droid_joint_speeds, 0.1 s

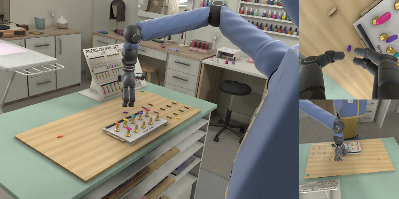R joints 113 43 -120 101 -73 14 13, 781 -305 860, 0 1 -100, -67 74 0, 23, tips 0 -23 159, 15 22 160, -15 22 160. Torso joints 571. Base. Camera 88 861 1443, 40 -83 -37, -88 -47 9

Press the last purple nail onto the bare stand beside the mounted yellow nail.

[-0.14, -0.02, 0.04, 0.00, 0.01, -0.15, 0.58, 0.85, 0.000, 0.000, 0.000, 0.000, 0.000, 0.000, 0.000, 0.000, 0.000, 0.001, 0.000, 0.000, 0.00]
